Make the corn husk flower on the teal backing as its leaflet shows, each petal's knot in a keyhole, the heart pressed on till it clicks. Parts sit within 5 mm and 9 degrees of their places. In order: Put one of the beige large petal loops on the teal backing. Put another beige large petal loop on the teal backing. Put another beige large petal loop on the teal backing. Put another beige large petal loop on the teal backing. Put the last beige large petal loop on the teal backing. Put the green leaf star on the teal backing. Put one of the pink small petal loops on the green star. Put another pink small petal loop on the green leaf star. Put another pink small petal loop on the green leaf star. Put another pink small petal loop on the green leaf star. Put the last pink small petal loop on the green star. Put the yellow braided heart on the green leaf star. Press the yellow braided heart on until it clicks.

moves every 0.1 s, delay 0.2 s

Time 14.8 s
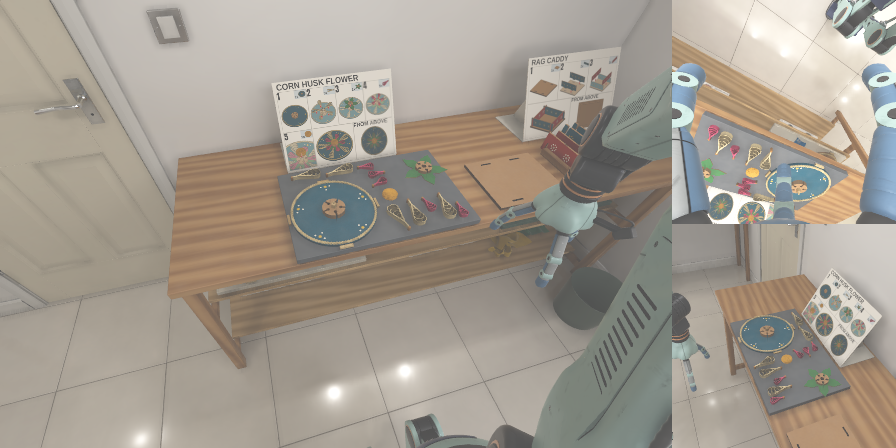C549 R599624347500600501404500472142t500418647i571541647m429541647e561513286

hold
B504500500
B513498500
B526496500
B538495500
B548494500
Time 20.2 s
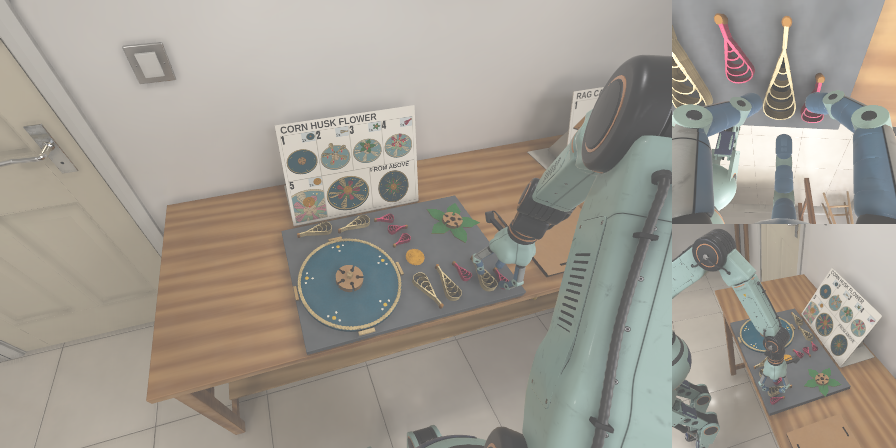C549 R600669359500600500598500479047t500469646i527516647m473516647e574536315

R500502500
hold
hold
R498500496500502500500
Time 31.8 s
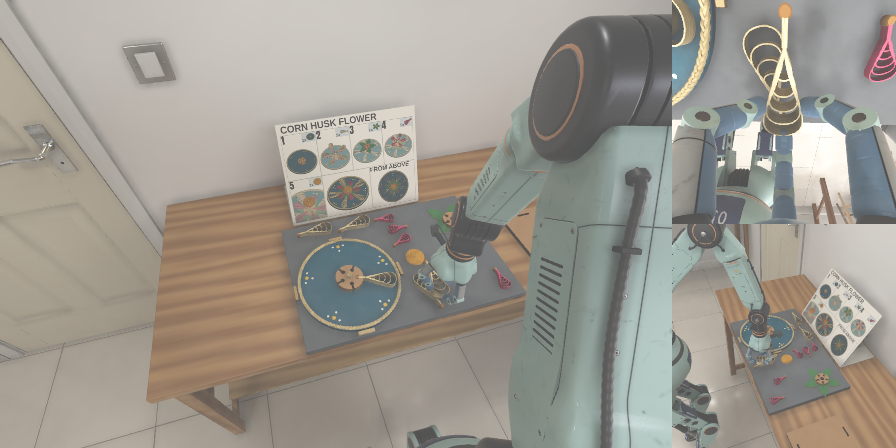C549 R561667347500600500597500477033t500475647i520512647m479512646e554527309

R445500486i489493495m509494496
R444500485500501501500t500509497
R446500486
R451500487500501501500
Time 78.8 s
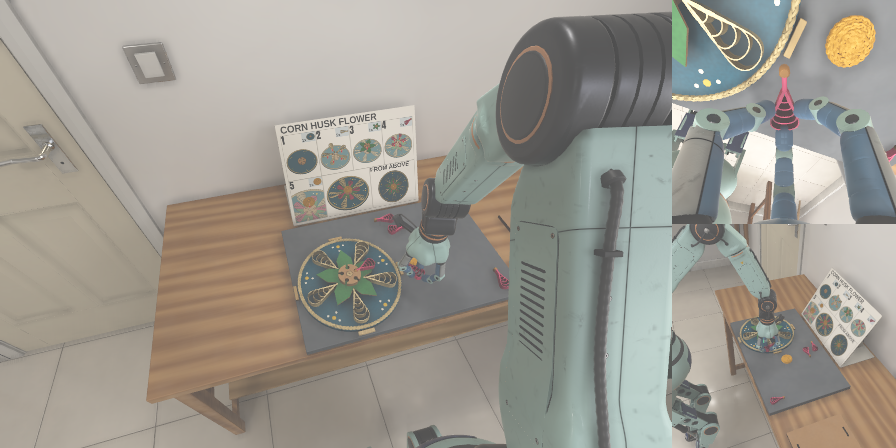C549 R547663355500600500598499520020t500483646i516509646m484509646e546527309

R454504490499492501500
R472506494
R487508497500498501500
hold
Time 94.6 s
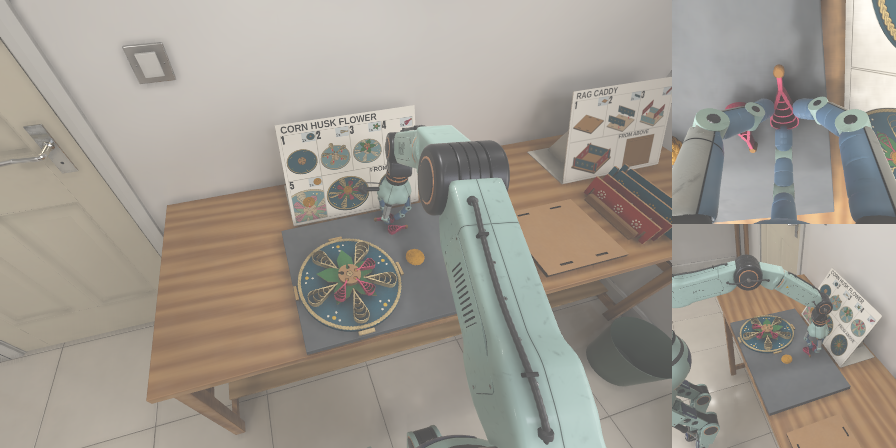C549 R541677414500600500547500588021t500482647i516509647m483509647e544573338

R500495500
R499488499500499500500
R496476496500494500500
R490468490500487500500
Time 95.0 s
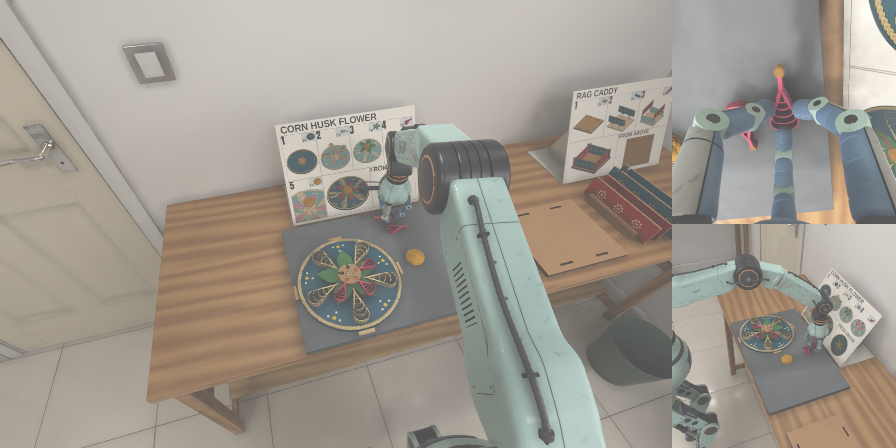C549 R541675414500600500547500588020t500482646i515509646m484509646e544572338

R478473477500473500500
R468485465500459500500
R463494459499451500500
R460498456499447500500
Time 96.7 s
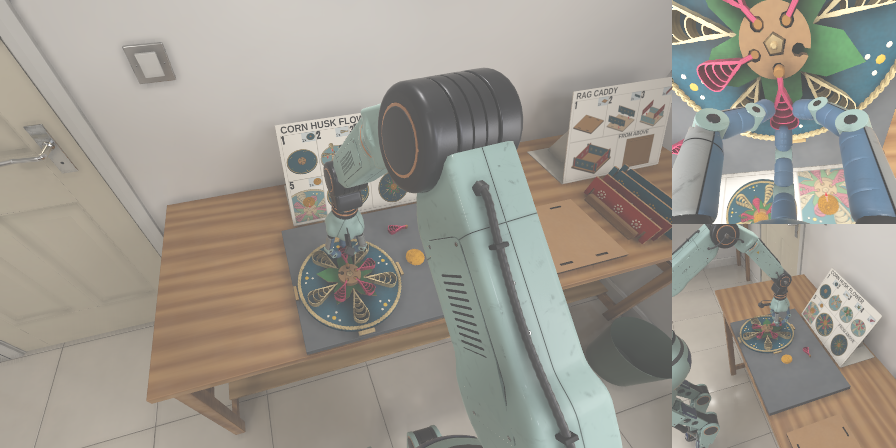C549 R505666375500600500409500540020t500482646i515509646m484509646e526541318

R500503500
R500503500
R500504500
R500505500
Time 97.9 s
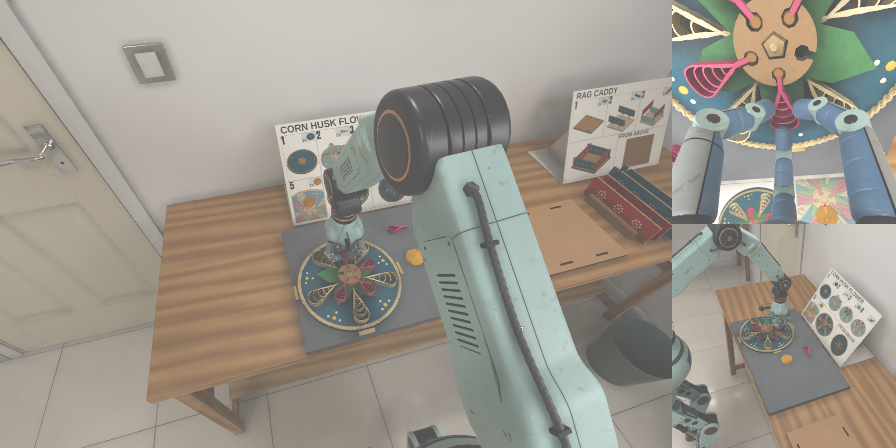C549 R505670375500600500407500538020t500482646i516508646m484509646e525543320

Rt500502499i497498499m503499499
Rt500499500i501501500m499501500
Rt500497500i503502500m497502500
Rt500496500i504502500m496502500
hold
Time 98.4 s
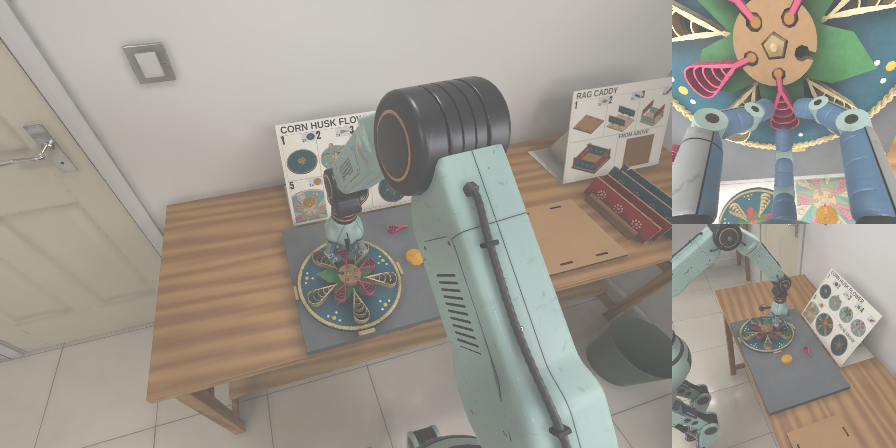C549 R505670375500600500407500538023t500481647i517509647m483510646e525543320

Rt500497500i503502500m498501500
hold
R500499500i501501500
R500494500
R501488501500498500500t500498500i501501500m499501500
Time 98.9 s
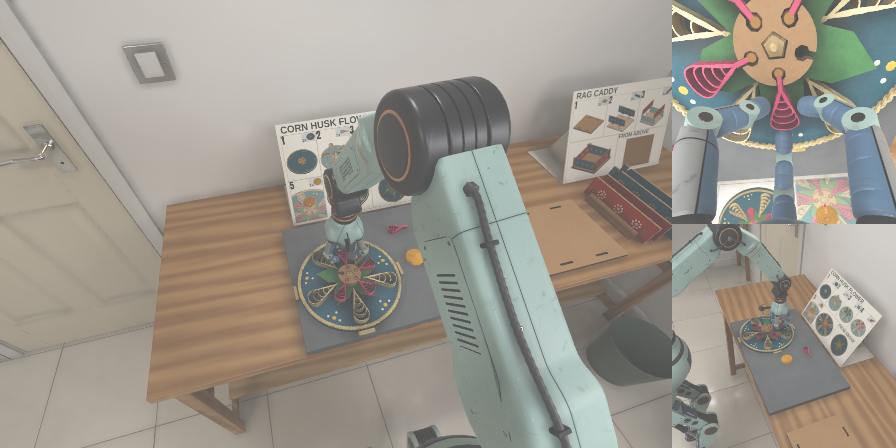C549 R505670375500600500407500538031t500477646i521511647m480512646e525543320

R507486505500490500500
R515486511500480500500m499501500
R526492520500467500500
R534498526500455500500
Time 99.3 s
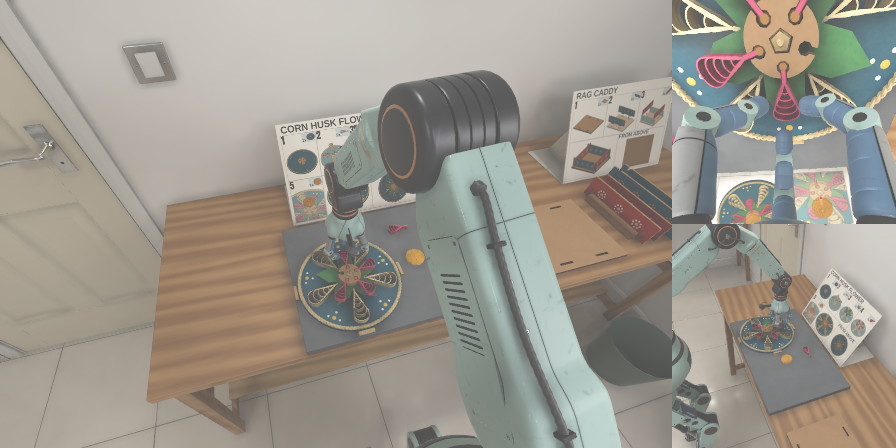C549 R506666376500600500405500532034t500475646i521512647m479512646e526541319

R539500529499449500500
R540500530500447500500
R540501530500447500500
R539503529500448500500
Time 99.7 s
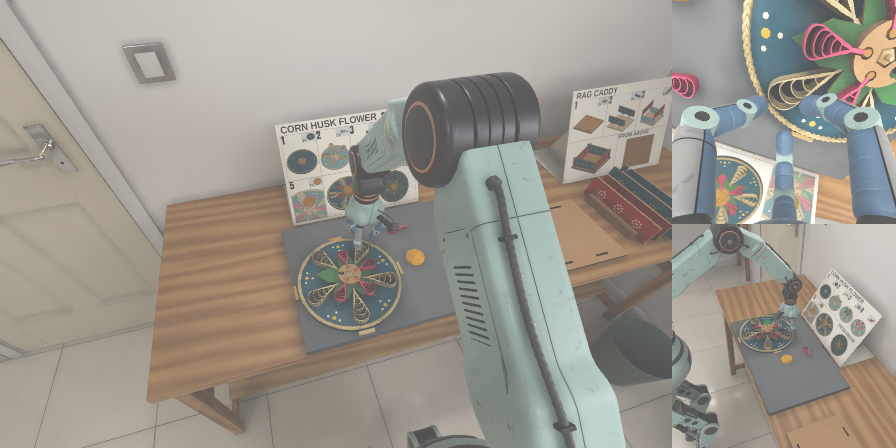C549 R519664386500600500404500471035t500474646i522513647m478513646e533544323

R536510526500452500500
R531517523501458500500
R519516515501473500500
R508512506501488500500
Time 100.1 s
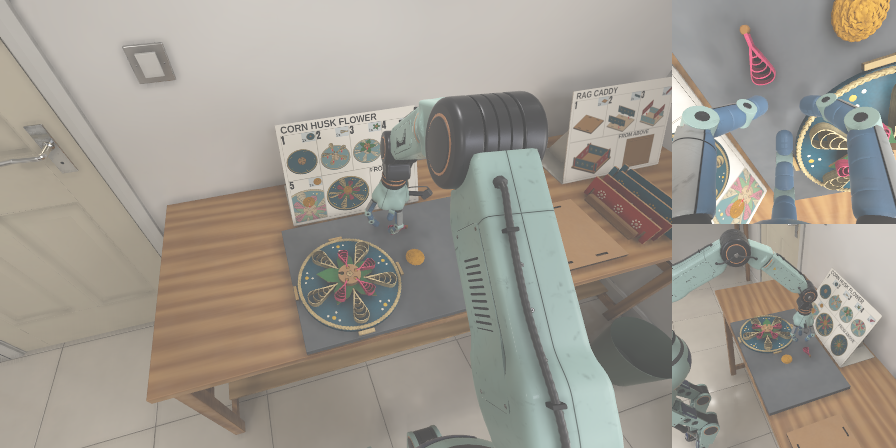C549 R537666399500600499452499412035t500474646i522513647m478513646e542552329

hold
hold
R500500500
hold
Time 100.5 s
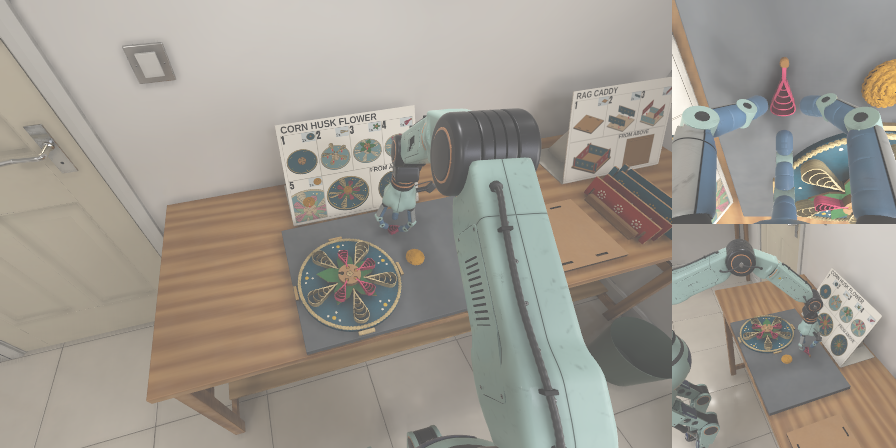C549 R542671403499600500477500403035t500474646i522513647m478513646e545558332

R500501500
R500502501500502500500
R500505501500504500500
R500510501
R500513500
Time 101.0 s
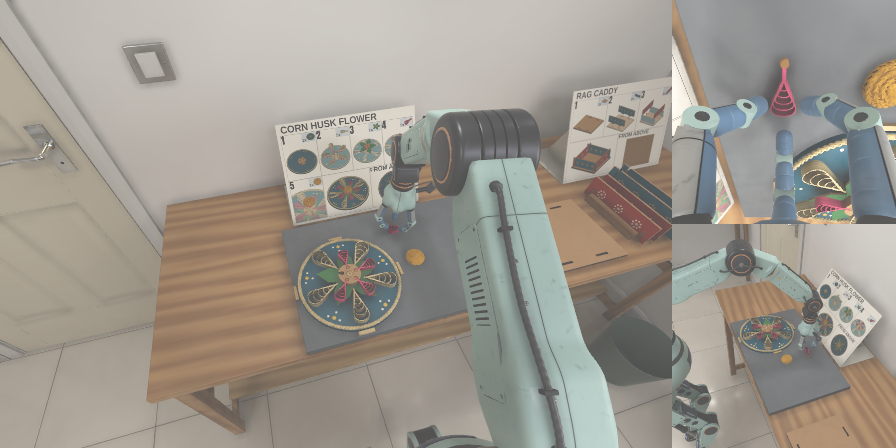C549 R542671403500600500475500403035t500474646i522513647m478513646e545558333

R500511500
R500507500t500505500i495497500m504497500
hold
Rt500505500
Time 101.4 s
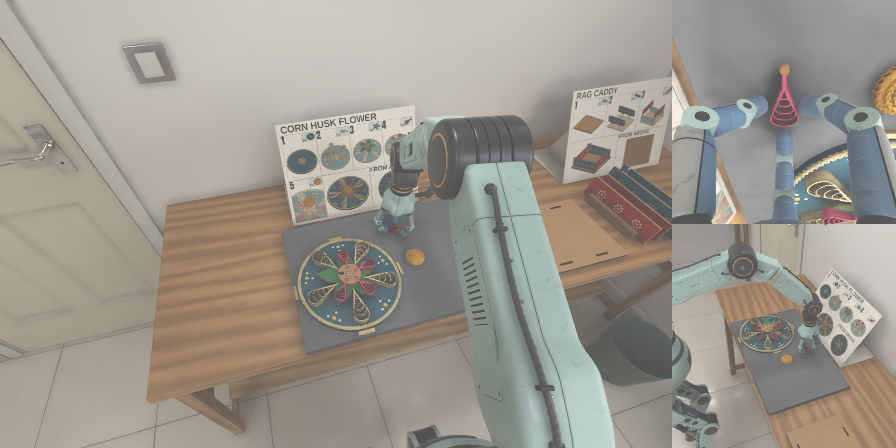C549 R542676403500600500473500404035t500474646i522513647m478513646e545561334

Rt500505500i495497500m504498500
Rt500505500i495497500m504498500
Rt500505500i495497500m504498500
Rt500502499i496498498m503498499
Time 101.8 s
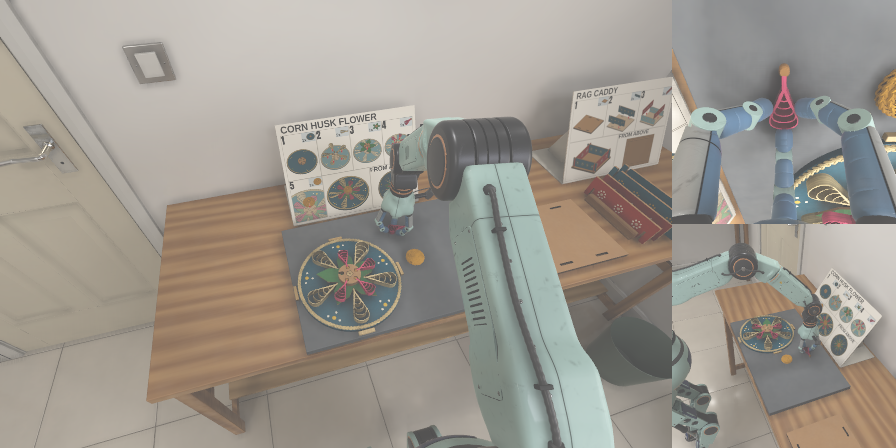C549 R542677403500600500473500404024t500480647i517510647m482510646e545561334

Rt500505497i492495495m507496496
Rt500508496i488493493m511493494
Rt500509496m511494494
hold
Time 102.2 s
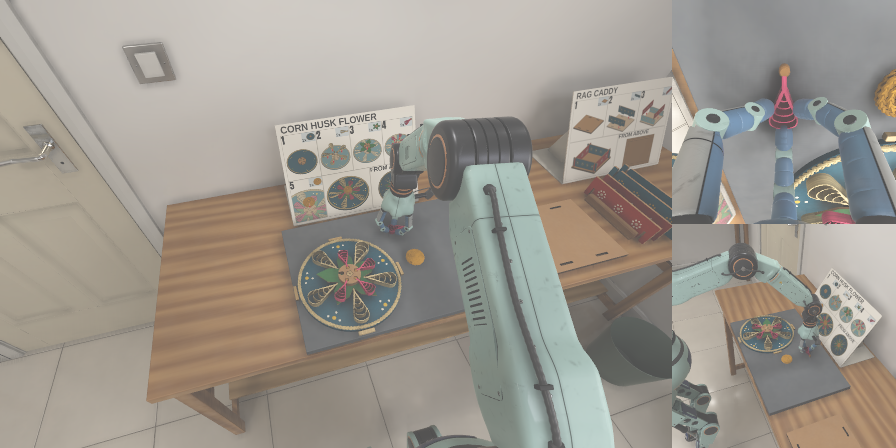C549 R542677403500600500473500404021t500481647i515509647m484509647e545561334

R500495500i490494494m510495495
R499488500
R496476497500501499500
R491467492500502499500
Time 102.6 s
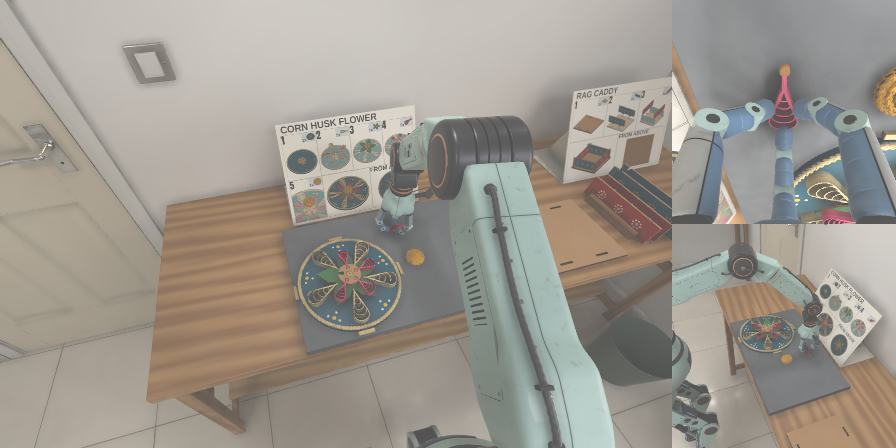C549 R542675403500600500473500404020t500482647i515509646m484509646e545561334

R478469481500504500500
R465478470499506500500
R458488464499508500500
R456496462499509500500
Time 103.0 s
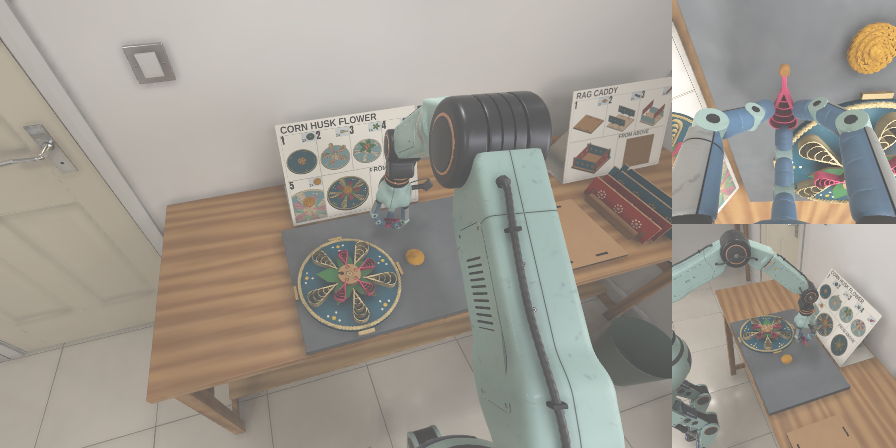C549 R535663397500600501468501405020t500482647i515509646m484509646e542551328

R455500461500509500500
R455500461500508500500
R454500461499508501500
R456501462499508501500
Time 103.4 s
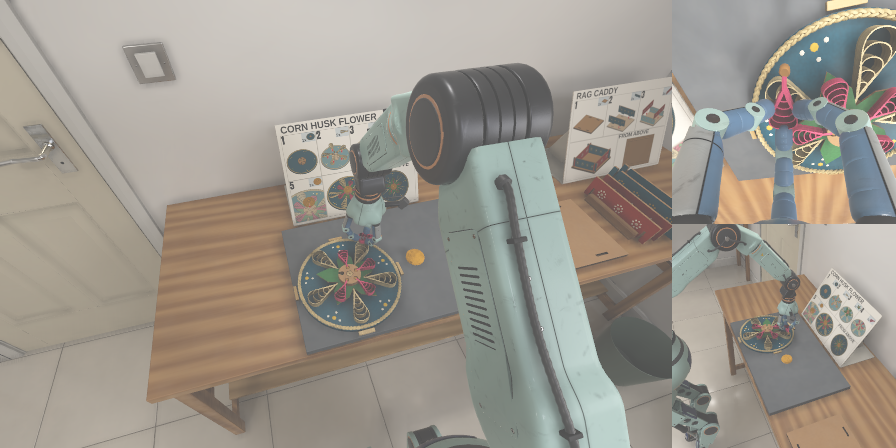C549 R515661380501600501456501410020t500482647i515509646m484509646e533540320

R460504465500508500500
R467508471500507500500
R479510482
R490510491499501501500i491493495
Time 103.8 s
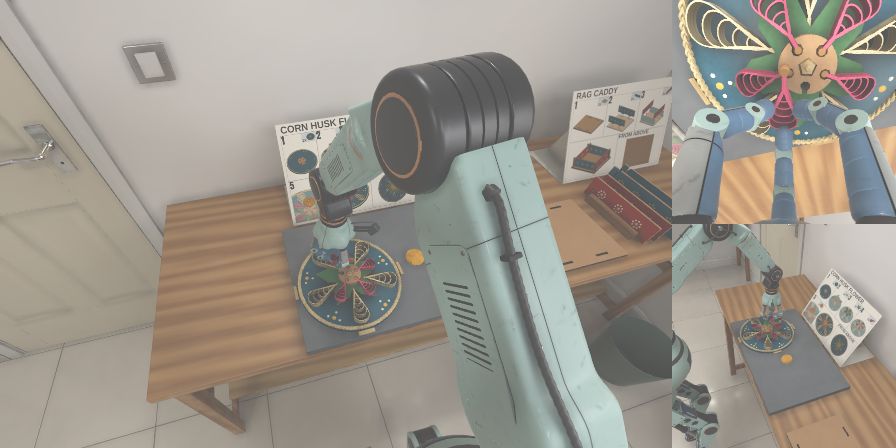C549 R497662364501600501446501416020t500482647i515509646m484509646e523535312

R497506497
hold
hold
hold
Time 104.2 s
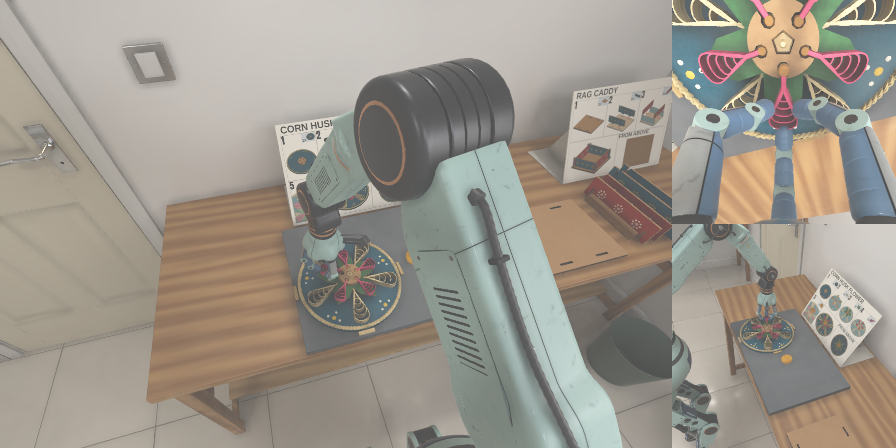C549 R493665361500600500444500417020t500482647i515508646m484509646e520536312

R500502501
R500504501
R500504501
R500503500
R500503500
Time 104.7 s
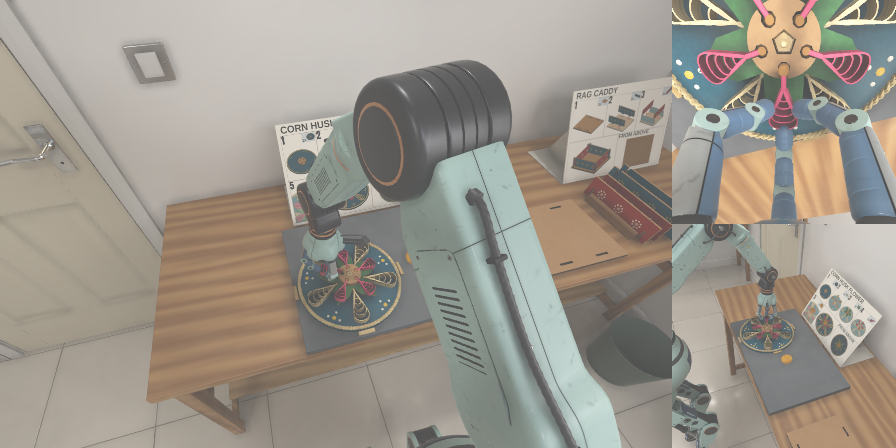C549 R493666361500600500444500417020t500482647i515508646m484509646e520537312

R500504500
R500505500
R500506500
R500505500
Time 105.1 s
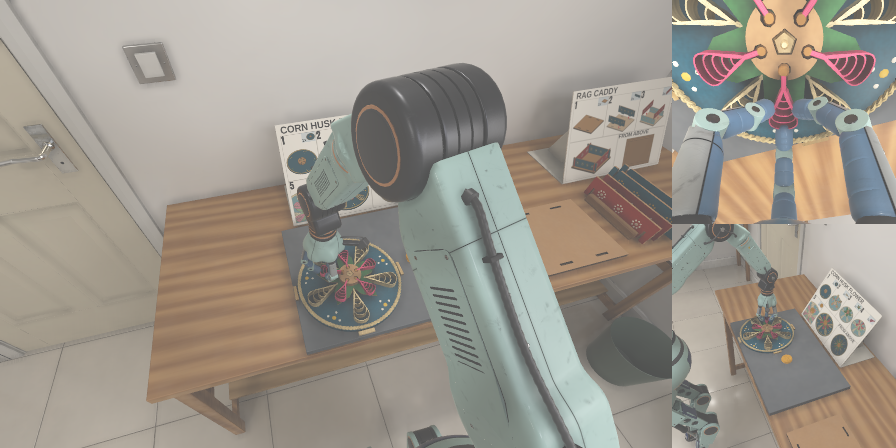C549 R493668361500600500444500417020t500482647i515508646m484509646e519538313

R500504500m509494495
hold
hold
hold
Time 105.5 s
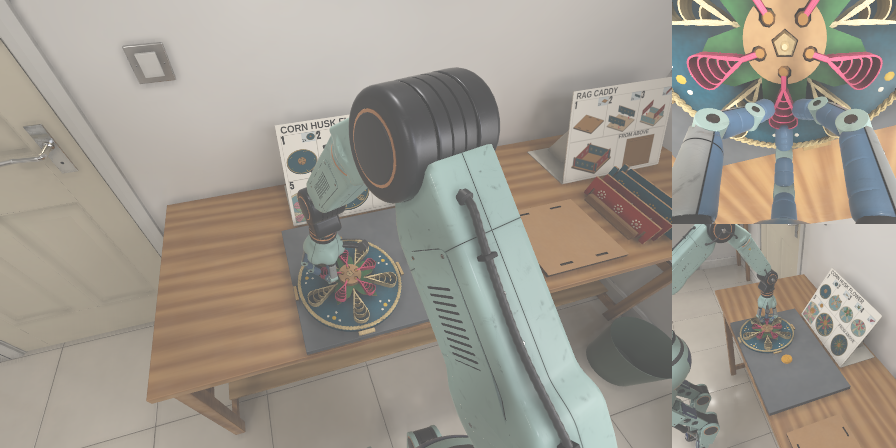C549 R493670361500600500444500417020t500482647i515508646m484509646e519539314

Rt500507497i493496497m506496497
Rt500502499i498499499m502499499
Rt500499500i501501500m499501500
Rt500496500i503501500m497502500
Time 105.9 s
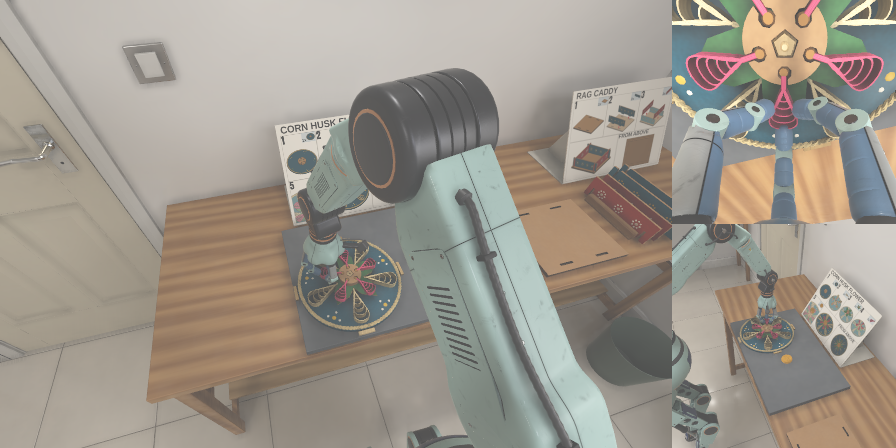C549 R493670361500600500444500417020t500482647i515508646m484509646e519539314

Rt500495500i504502500m497502500
Rm497501500
hold
hold
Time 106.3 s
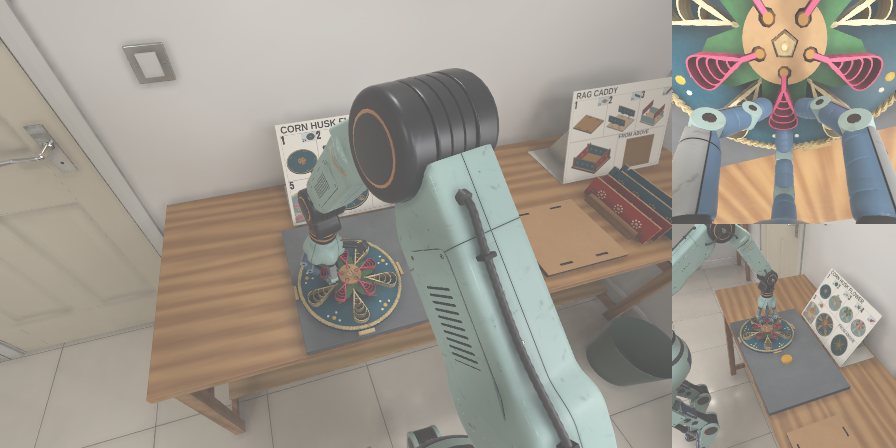C549 R493670361500600500444500417026t500478647i518510646m482511646e519539314

R500499500i501501500m499501500
R500494500
R502488500500501500500t500493500i507504500m494504500
R509482502500503500500t500486500i512507500m488507500
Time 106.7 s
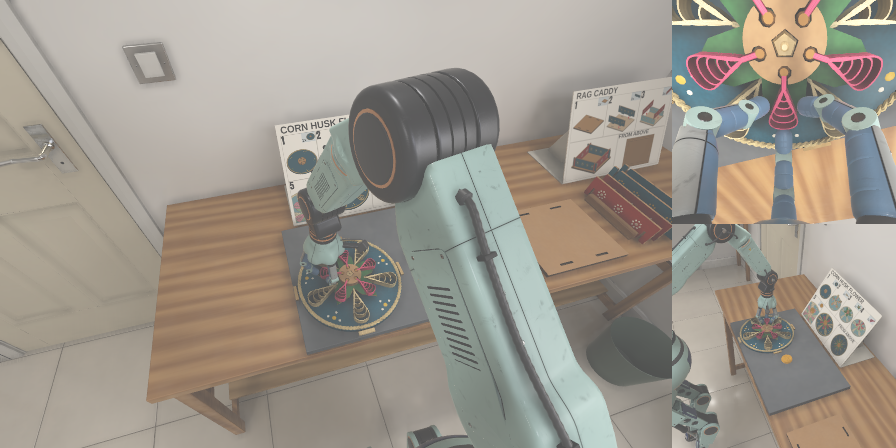C549 R493670361500600500444500417031t500476647i520511647m480512646e519539314

R519479506500505500500
R535485510500509500500
R547494513500513500500
R553499515500514500500
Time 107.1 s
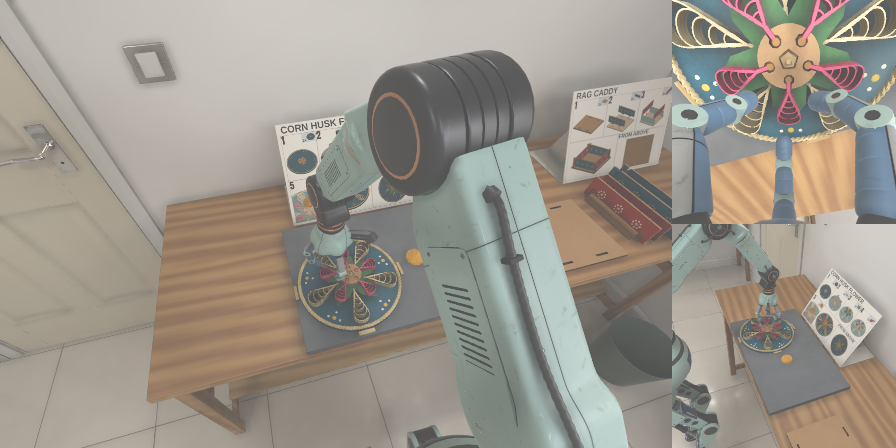C549 R499662363500600500439500421055t500463647i531517647m470518646e523534311

R556500516500515499500
R556500516500515499500
R555500516500515499500
R555504515500515499500
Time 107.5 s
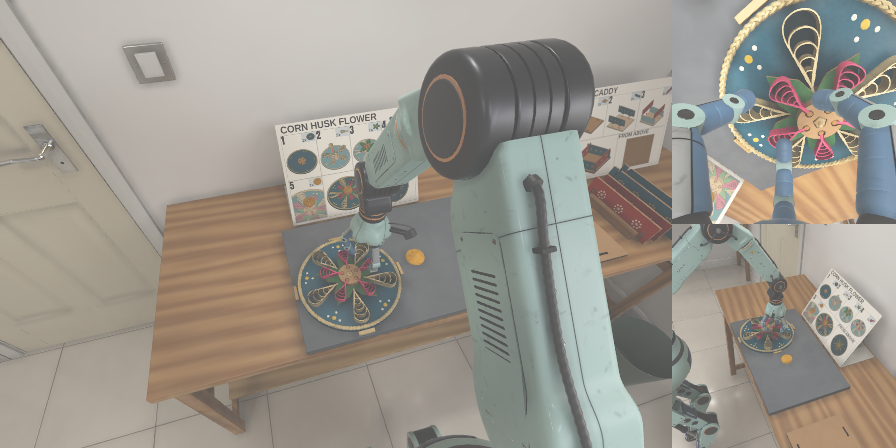C549 R522661369500600500423500436059t500462647i532519647m468519646e533533313

R554509515500514500500
R549517514500513500500
R539522511500511499500
R523518506500506499500
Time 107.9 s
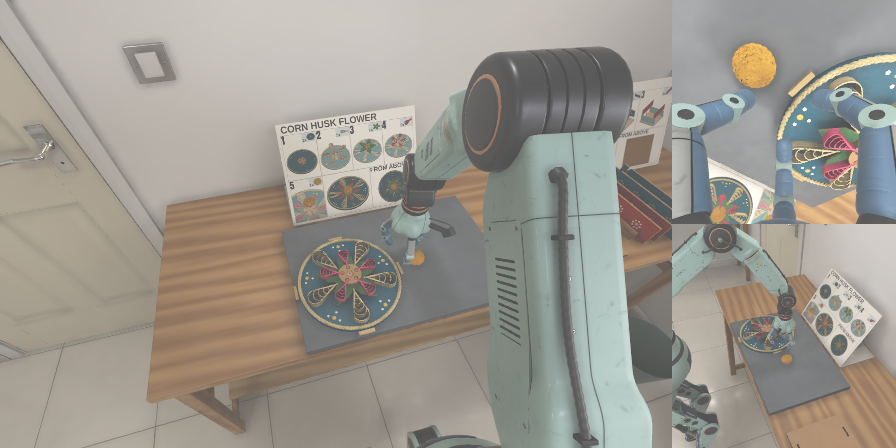C549 R547664376499600500411499454059t500462647i532519647m468519646e545536318

R510511502501502499500
hold
R500501500
R500500500500500500500
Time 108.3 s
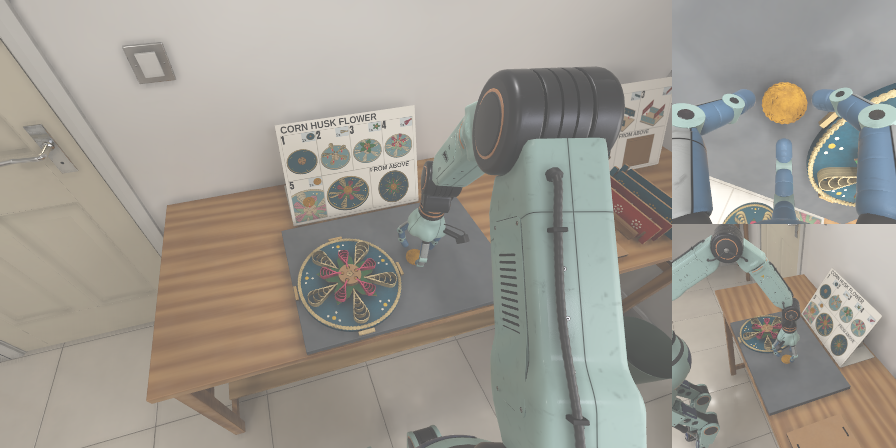C549 R555671378500600500408500462059t500462647i532519647m468519646e551542323

R500500500
R499500500
R498502501
R498505501
R499511501
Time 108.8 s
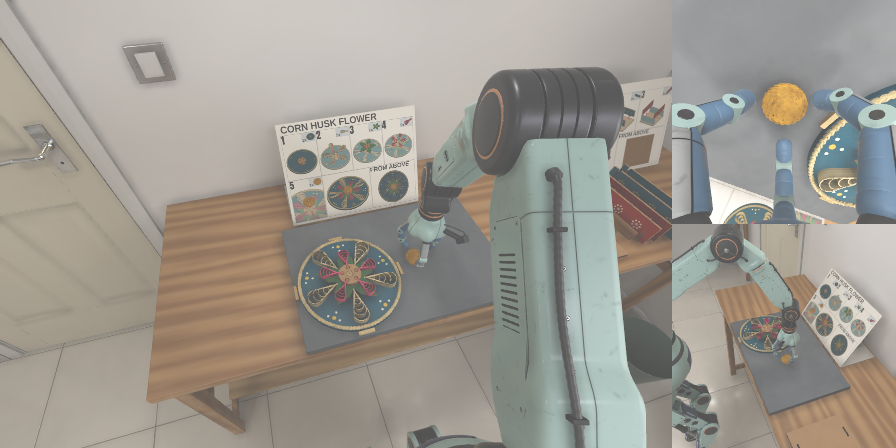C549 R555671378500600500408500462059t500462647i532519647m468519646e551542323

R500514500
R500511500
R500506500t500505500i496498500m504498500
hold
